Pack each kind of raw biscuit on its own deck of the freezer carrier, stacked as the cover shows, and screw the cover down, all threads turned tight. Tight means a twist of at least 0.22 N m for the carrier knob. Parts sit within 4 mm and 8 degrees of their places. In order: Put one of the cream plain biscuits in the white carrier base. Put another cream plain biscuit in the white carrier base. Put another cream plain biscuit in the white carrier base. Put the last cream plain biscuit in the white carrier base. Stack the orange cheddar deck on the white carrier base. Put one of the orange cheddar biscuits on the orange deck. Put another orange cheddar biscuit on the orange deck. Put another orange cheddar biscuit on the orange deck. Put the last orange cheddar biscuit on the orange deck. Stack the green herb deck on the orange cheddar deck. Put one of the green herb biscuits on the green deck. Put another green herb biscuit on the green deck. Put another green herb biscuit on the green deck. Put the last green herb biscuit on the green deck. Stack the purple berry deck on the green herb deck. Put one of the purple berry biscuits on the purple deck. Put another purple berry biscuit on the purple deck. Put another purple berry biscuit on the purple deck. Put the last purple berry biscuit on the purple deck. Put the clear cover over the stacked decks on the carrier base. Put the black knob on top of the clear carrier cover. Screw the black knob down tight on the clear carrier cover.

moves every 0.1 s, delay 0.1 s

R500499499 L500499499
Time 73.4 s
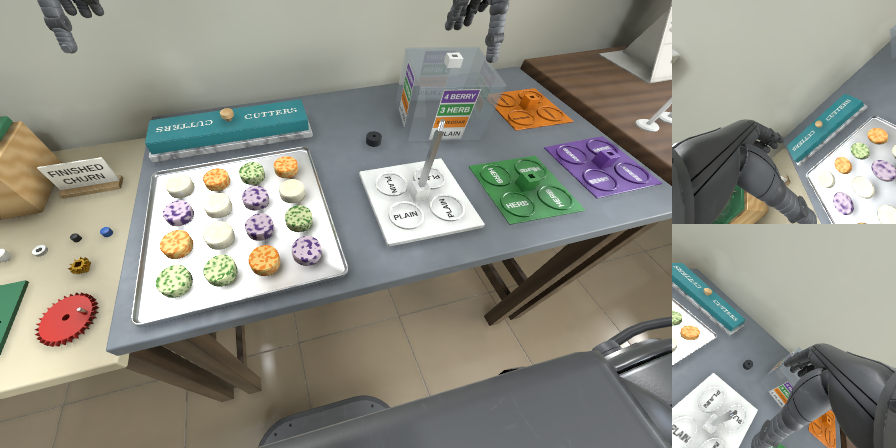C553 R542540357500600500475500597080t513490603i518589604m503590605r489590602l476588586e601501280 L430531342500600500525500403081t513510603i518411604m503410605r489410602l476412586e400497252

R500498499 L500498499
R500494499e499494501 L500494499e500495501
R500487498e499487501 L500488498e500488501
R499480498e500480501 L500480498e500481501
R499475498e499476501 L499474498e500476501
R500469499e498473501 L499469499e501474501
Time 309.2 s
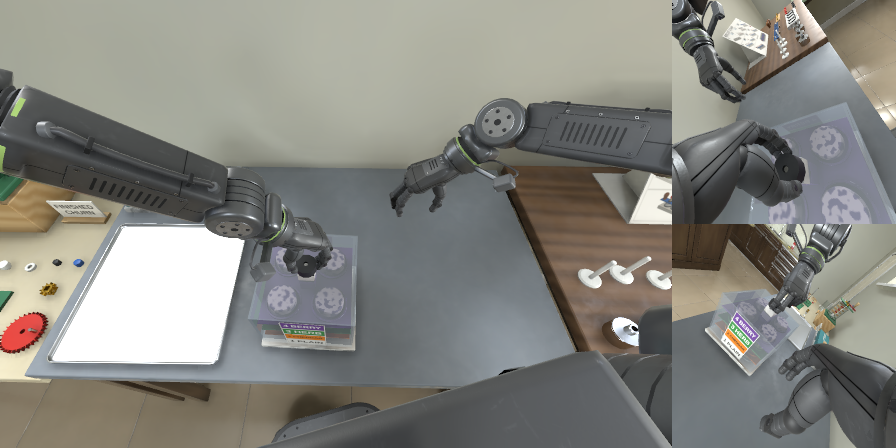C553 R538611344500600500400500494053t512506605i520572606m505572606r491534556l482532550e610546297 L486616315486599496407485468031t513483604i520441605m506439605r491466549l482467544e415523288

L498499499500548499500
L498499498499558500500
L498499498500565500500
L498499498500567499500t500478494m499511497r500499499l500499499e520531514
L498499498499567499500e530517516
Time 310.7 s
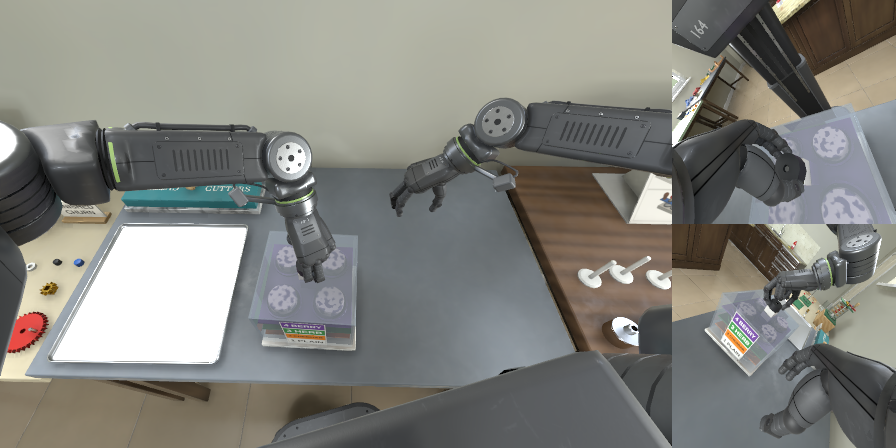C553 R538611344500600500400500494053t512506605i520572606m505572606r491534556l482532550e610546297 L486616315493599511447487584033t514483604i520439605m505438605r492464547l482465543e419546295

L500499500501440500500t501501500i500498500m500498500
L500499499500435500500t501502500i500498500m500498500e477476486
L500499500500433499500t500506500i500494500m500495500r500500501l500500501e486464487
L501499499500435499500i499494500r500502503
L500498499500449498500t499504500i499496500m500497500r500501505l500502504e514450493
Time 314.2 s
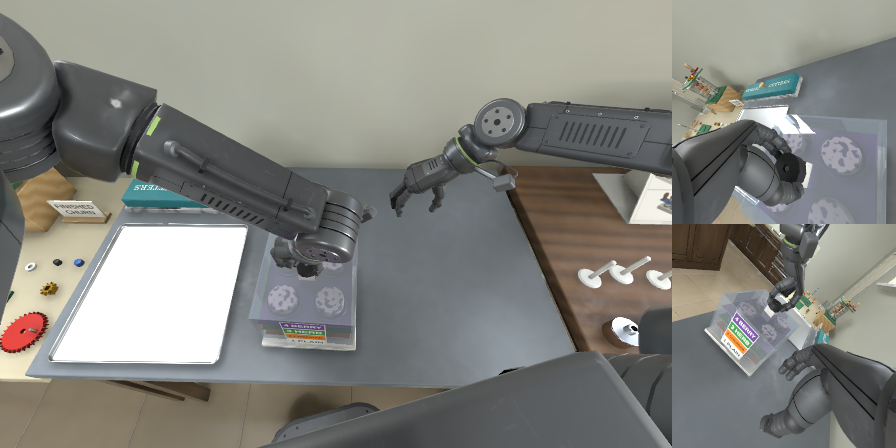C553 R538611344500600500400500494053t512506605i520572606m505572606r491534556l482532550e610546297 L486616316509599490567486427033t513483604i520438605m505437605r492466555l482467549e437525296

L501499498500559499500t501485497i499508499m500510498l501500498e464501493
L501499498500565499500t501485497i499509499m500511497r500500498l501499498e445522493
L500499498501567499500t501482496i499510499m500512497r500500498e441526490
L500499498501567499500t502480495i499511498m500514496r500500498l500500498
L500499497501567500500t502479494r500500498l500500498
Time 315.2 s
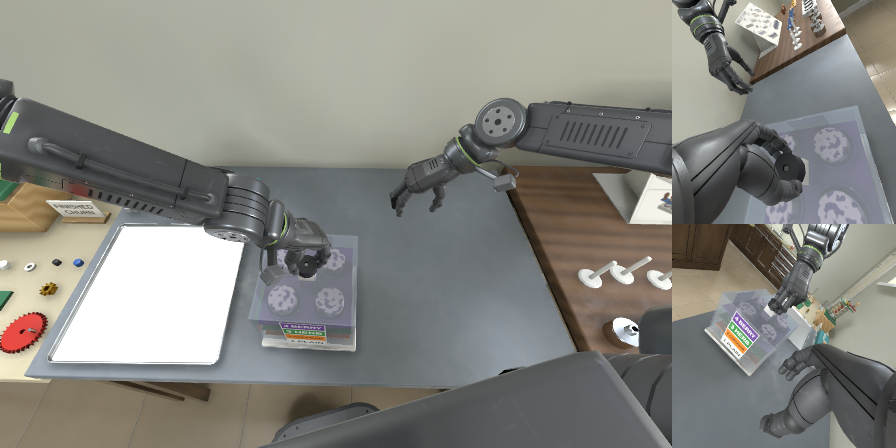C553 R538611343500600500400500494053t512506605i520572606m505572606r491534556l482532550e610546296 L486616315486599494411485458031t514482604i520439605m504439605r492466549l482466544e416522288

L499499498500544499500t499482495i499508498m501510497e467560502
L498499497499549499500t497479494i499509498m500510497
L498499497499549499500t496478494r500499499
L499499497500545500500t495482495i499509498m500510497
L499499497501538500500t495481494i499510497m501511496r500499499
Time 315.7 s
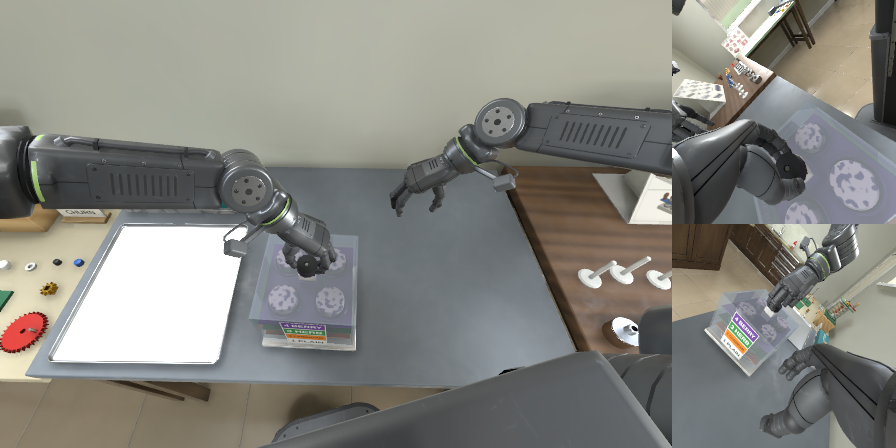C553 R538611344500600500400500494053t512506605i520572606m505572606r491534556l482532550e610546296 L486616315486599503404486524031t516482604i520439605m504439605r491465548l482465543e408544290

L499499498501531500500t495480494i499511497m501512496r500499499e511513507
L499499498500522500500t494479494
Lt493479494i500510498
L499499498500505500500
Lt490479494m501510497
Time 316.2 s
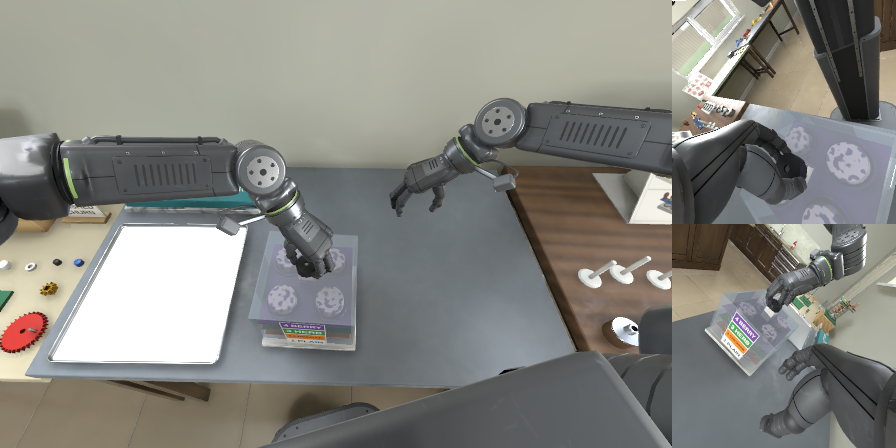C553 R538611344500600500400500494053t512506605i520572606m505572606r491534556l482532550e610546296 L486616315488599507415486551030t518482604i520439605m504440605r492464547l482465543e411547291

hold
Lt489479493
L499499499500506500500t490472490i499514497m501514495
L499499499500513500500t491470488i499515496m501515494
L499499499500521501500t490470488
L499499499500527501500m500516494e516505508
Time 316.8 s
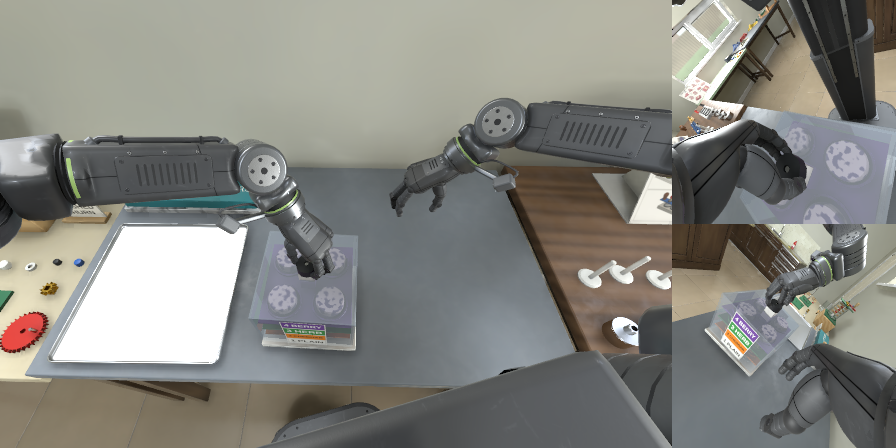C553 R538611344500600500400500494053t512506605i520572606m505572606r491534556l482532550e610546297 L486616315489599508419487557030t518481604i520439605m505439605r492464547l482465543e412549292

L500499499500529501500
Re499498501 L500499499500527500500e518498508
L500499499501520500500t487471488
hold
Lm502517493
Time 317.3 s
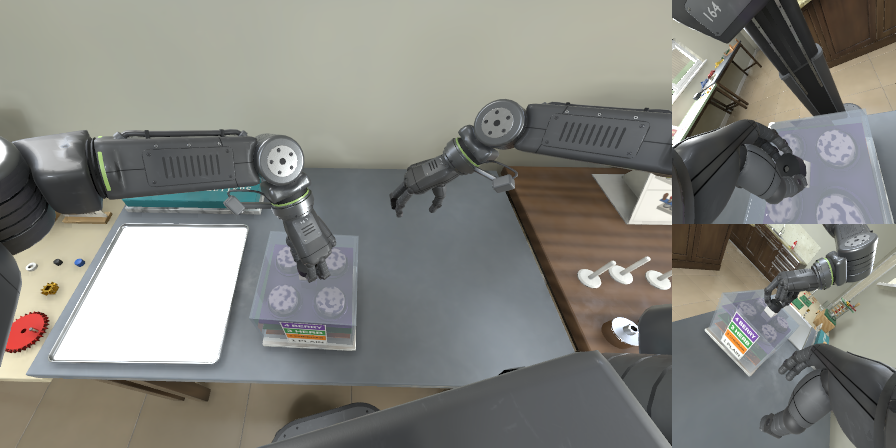C553 R538611344500600500400500494053t512506605i520572606m505572606r491534556l482532550e611546297 L486616315493599511444487582028t520480604i521440605m503440605r492464547l482465543e418549295

L501499500500503501500
hold
hold
L501499500500501501500t487472489i498513497
L501499500501497501500t492486497i499506499m501508498
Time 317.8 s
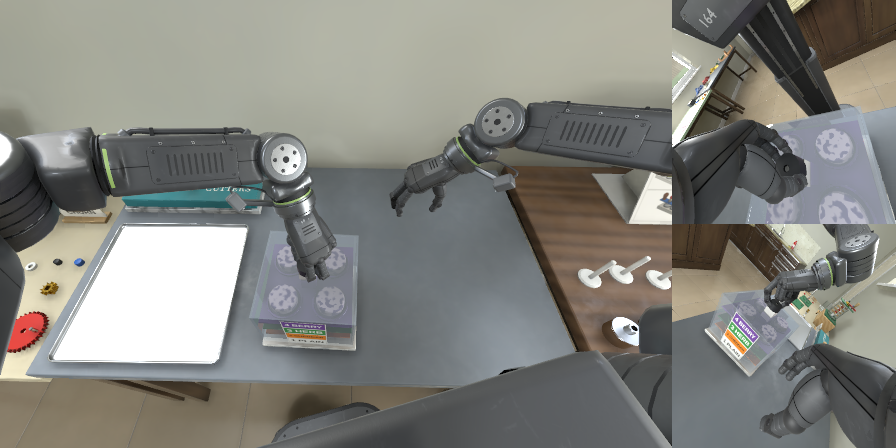C553 R538611344500600500400500494053t512506605i520572606m505572606r491534556l482532550e611546297 L486616315493599511445487583028t521480604i521440605m503440605r492464547l482465543e418549295

L501499500501493501500t500501500i501500500m500500501
L501499500501490500500i500499500m500499500e496495498
L500500500500490500500t499502500i500499500m500498500
L500499499500493500500t498502500i499498500m500497500
L500496499500496500500t498503500i499497500m500496500
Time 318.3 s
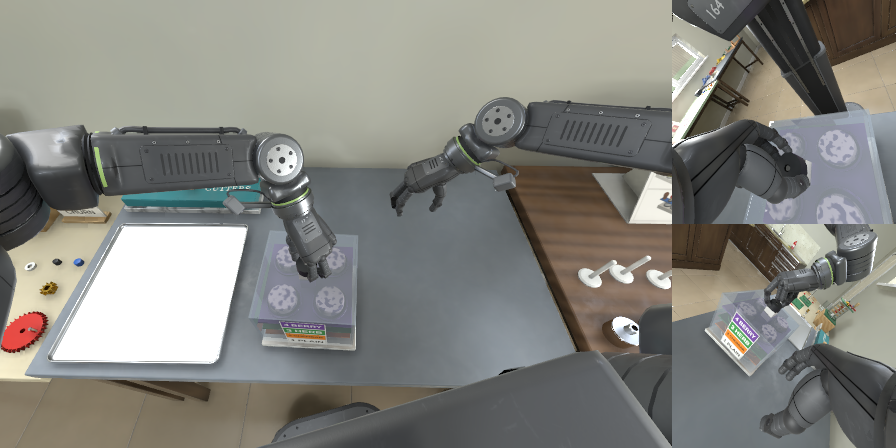C553 R538610344500600500400500494053t512506605i520572606m505572606r491534556l482532550e610546297 L486615315491599510436486576033t522483604i521437605m502438606r492464547l482465543e416547294

L499487499t495510500i499491500m501491500r500502502l500501503
L497475498t492517500i499486500m502487500r500502505
L488463495i500486500m502487500r500501504l501502503
L476458492t496509500i500492500r500500503l501501504e478474486
L460465489t498503500r500500502e470470479
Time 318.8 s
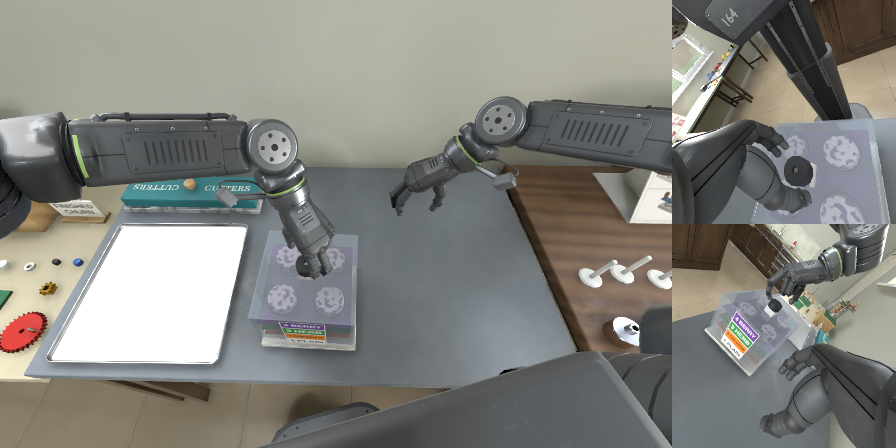C553 R538610344500600500400500494053t512506605i520572606m505572606r491534556l482532550e610546296 L484606315491599511435486575063t514499604i520422605m504424606r492466551l482467546e411541291

L450477487l500500503e465474474
L452488487m501500500r500500502e466485474
L460494488e473491478
L475497492r500500502e485495487
Le494496494
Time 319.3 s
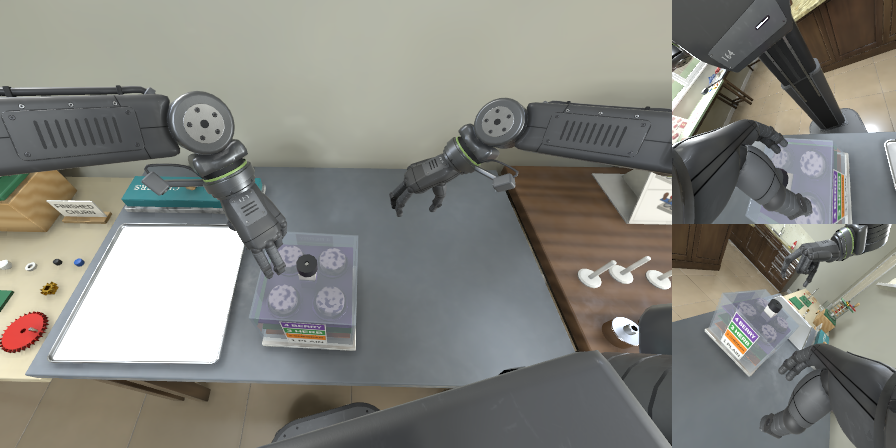C553 R538611344500600500400500494053t512506605i520572606m505572606r491534556l482532550e611546297 L466599310492599511435486575067t513500604i520421605m505422606r492466554l482467550e399534281

hold
Lr500500501
hold
hold
hold
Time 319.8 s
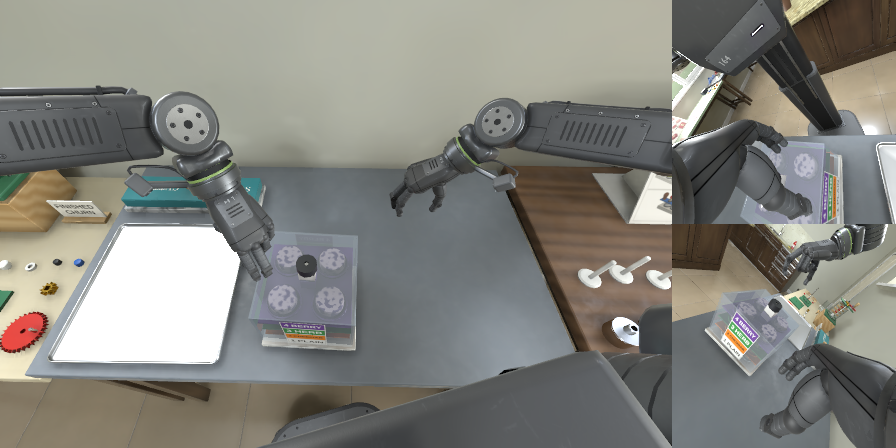C553 R538611344500600500400500494053t512506605i520572606m505572606r491534556l482532550e610546297 L464598310491599510435486575067t513500604i520421605m505422606r492466555l482467550e398533281

hold
hold
hold
hold
hold
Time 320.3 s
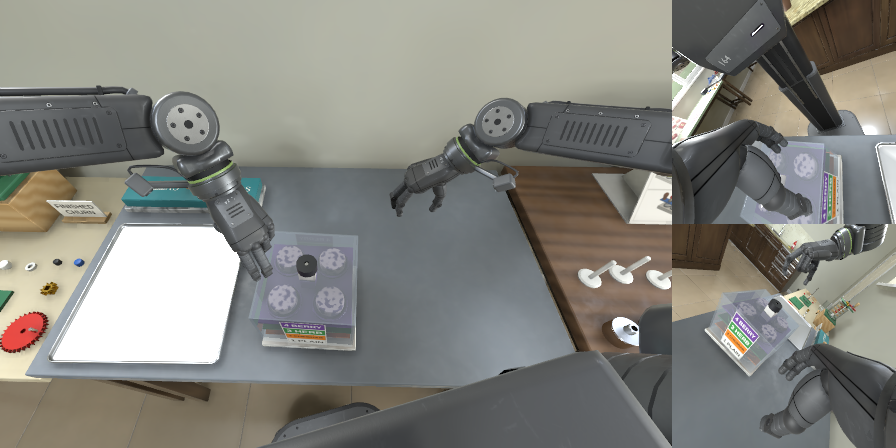C553 R538611344500600500400500494053t512506605i520572606m505572606r491534556l482532550e610546297 L464598310491599510435486575067t513500604i520421605m505422606r492466555l482467550e398533281

hold
hold
hold
hold
hold
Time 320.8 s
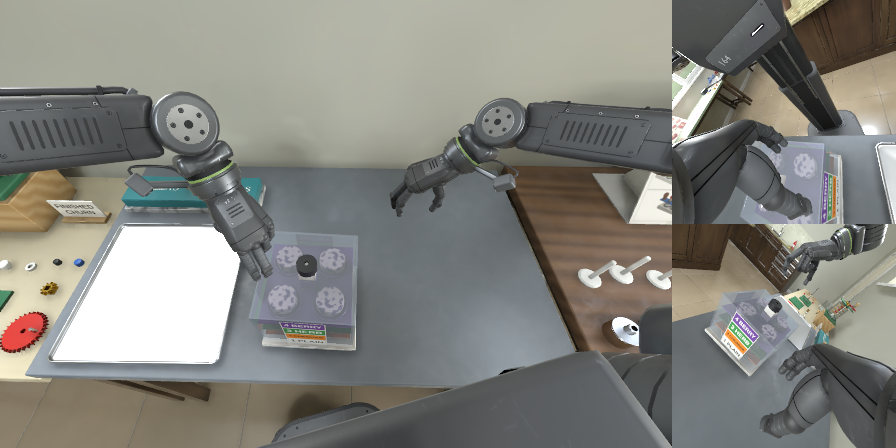C553 R538611344500600500400500494053t512506605i520572606m505572606r491534556l482532550e610546297 L464598310491599510435486575067t513500604i520421605m505422606r492466555l482467550e398533281

done
